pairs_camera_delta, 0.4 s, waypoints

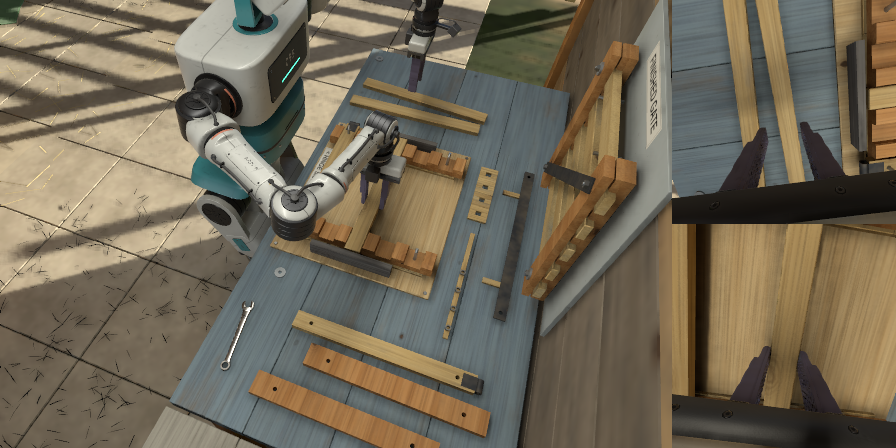R 100 -62 1245, 0 58 81, 93 30 -21, 39. L 238 -427 1412, 0 59 81, -36 75 -55, 48. Base. Camera 1023, 0 -58 -81

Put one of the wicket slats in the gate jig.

R: rotation rx=-0.1 ry=-0.1 rz=+0.0 grip=+15 | L: position x=+0 y=+0 z=+0 | base forward=+0 left=+0 turn_left=+0.0
